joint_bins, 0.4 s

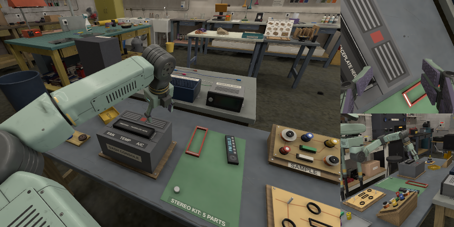R joints -83 108 72 108 87 87 -88, 710 233 190, 35 18 -92, 82 -53 22, 80. Torso joints 602. Base. Camera 239 28 545, 78 26 -58, 32 -95 0

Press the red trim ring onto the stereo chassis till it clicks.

133 125 130 154 161 101 141 171 128 128 128 128
